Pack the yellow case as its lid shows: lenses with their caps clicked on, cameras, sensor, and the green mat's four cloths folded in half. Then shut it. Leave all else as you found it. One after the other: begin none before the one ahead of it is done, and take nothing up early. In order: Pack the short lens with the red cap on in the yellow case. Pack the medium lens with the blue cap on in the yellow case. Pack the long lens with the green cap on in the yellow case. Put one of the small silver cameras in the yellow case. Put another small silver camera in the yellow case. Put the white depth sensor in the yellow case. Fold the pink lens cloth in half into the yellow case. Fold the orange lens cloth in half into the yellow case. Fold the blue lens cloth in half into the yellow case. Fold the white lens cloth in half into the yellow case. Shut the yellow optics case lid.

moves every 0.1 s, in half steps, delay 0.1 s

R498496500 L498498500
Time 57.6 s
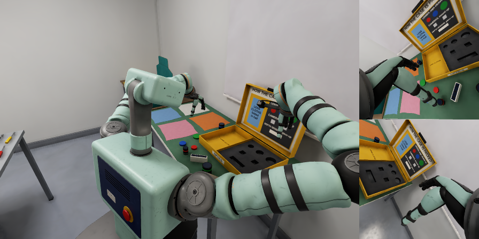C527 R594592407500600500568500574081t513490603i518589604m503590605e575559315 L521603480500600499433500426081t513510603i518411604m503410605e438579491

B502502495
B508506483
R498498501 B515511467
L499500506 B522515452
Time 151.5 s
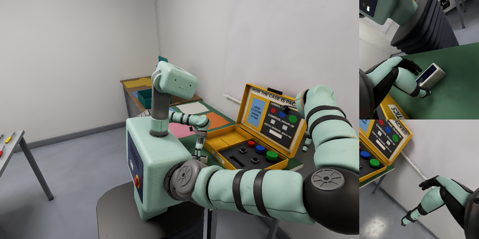C527 R608592383500600500590500543081t513490603i518589604m503590605e557559305 L522678481500600500524500597048t513491605i518430605m503430606e462629527

hold
hold
Lt500494500i500505500m501506500
Lt500489500i500511500m501512500
Lt500488500i500512500m500513500
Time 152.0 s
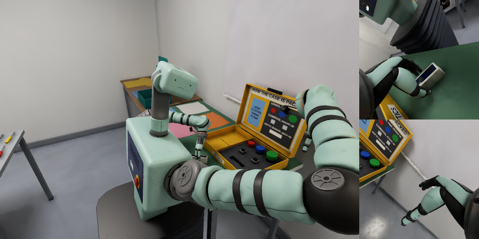C527 R608592383500600500590500543081t513490603i518589604m503590605e557559305 L522678481500600500524500597038t513486605i518435606m504436606e462629527

Lt500489500i500513500m500513500
Lt500489500m500506500
Lt500498499i500502499m500502499
Lt500493498i500505498m500504498
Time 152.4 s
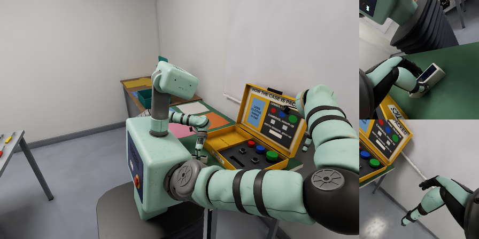C527 R608592383500600500590500543081t513490603i518589604m503590605e557559305 L522678481500600500524500597022t513479606i518444606m503444607e462629527

Lt501486495i499510497m500506497
Lt502480493i499512496m500507497
Lt502481494i499512496m500507497
Lt502481494i500513496m500508497
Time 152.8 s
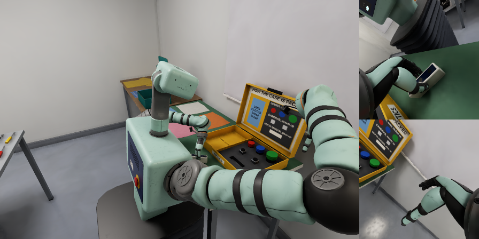C527 R608592383500600500590500543081t513490603i518589604m503590605e557559305 L522678481500600500524500597021t513478604i518445605m503444605e462629527

hold
Lt501481494
hold
hold
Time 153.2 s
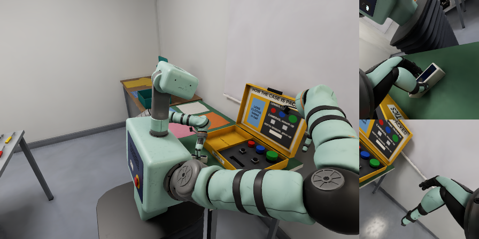C527 R608592383500600500590500543081t513490603i518589604m503590605e557559305 L522678481500600500524500597021t513478604i518445605m503445605e462629527

L498492500500498498500
L499484498500494498500
L499474498500488500500
L500464500500480500500
